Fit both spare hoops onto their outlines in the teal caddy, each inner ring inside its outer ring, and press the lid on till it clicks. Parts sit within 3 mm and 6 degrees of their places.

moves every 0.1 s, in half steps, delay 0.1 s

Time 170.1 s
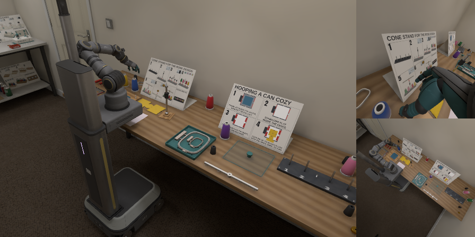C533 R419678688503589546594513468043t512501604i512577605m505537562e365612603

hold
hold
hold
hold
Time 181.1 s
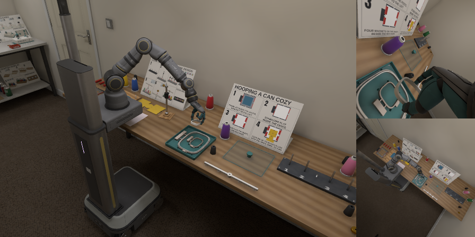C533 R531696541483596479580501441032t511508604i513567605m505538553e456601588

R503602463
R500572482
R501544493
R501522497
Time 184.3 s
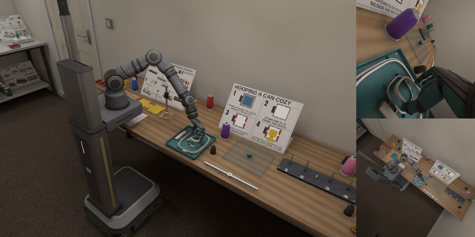C533 R531717535482596477578500438030t513508605i513567605m505534553e468618590

R501516502
R501520502
R502518504502500499500
R502512504503500496500
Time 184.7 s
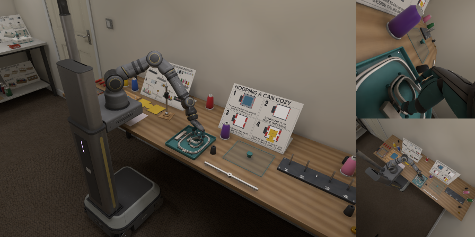C533 R531720535482596477578500438030t513508605i513567605m505534553e469620590

R501508502509500491500
R497508499516500488500
R496504497515500489500
R499502498
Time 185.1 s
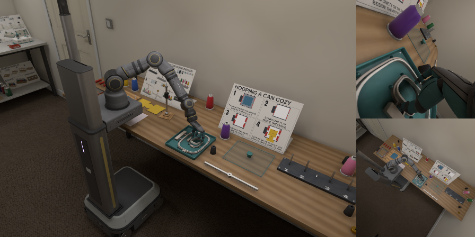C533 R532722536486597483578500438030t513508605i513567605m505534553e469621589

R500500500
hold
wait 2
Rt501508500i501492500
Rt501500500i500499500
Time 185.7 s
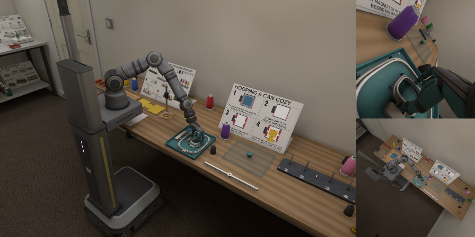C533 R532722536488598485578500438030t513508605i513567605m505534553e469620588

Rt500499500i500501500
Rt500498500i500502500
Ri500502500
Rt500498500i500503500
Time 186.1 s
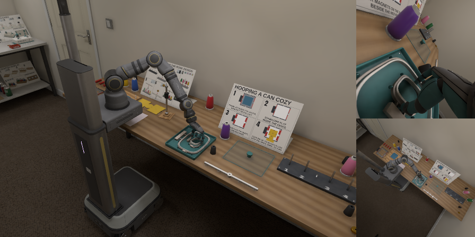C533 R532722536488598485578500438033t513506605i513569606m505534553e469620588

R500492500t500498500i500502500
R500482500i500503500m500500502
R500464500t499500500m500501504
R500444500m500501504
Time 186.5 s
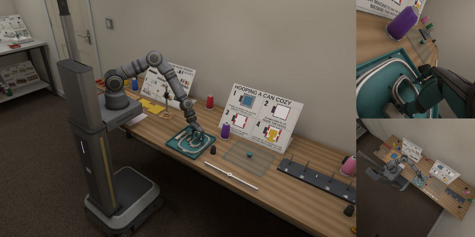C533 R532721536488598485578500438036t513504605i513572606m505534554e469619588

R501434502t500501500m501501504
R501434502t500501500m501501504
R501446502m500502504
R500462500m500502504
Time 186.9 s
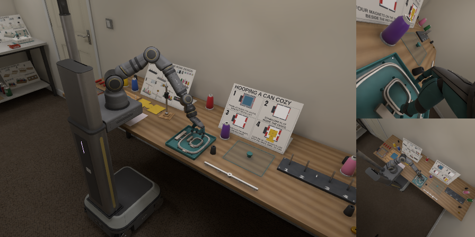C533 R532712536488598485578500438037t513505605i513573606m505535559e466612586

R500478500
R500488500
hold
hold
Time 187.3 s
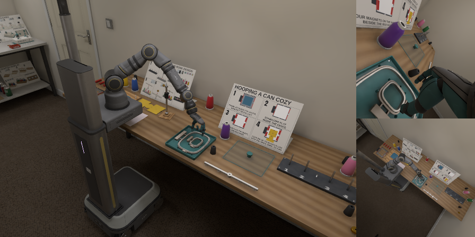C533 R532707536488598485578500438037t513505605i513573606m505537562e464609585

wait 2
Rt500499500i501502500m500500503
Rt500494500i502508500m499501517
Rt500488499i504512499m498519535
Rt500486499i504513499m498546538
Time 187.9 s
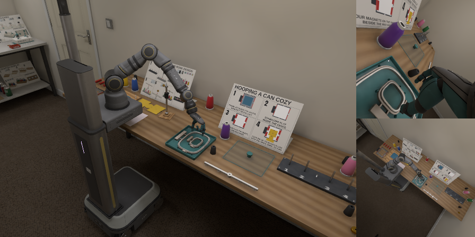C533 R532707536488598485578500438040t513504605i513576606m505536568e464608585

Rm499546525
Rm500533508
Rm500517500
hold
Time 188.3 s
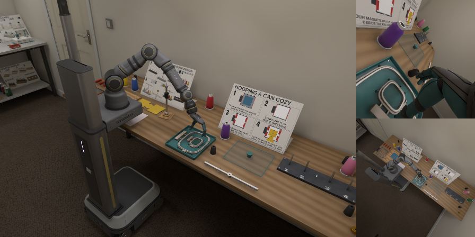C533 R532707536488598485578500438081t513490603i517589604m503581606e464608585

Rm500505500
B500499500
B498492500
B495480500
